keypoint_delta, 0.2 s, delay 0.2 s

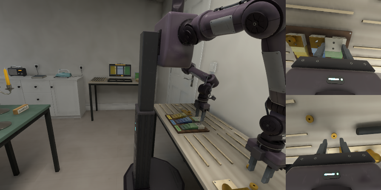R 455 407 385, 0 100 0, 16 0 -99, 42. L 425 403 845, 0 100 0, 16 0 -99, 55. Base. Camera 478, 1 28 96, 100 -4 0

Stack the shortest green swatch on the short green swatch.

R500523497501500499501500499 L493504474498499509501500489
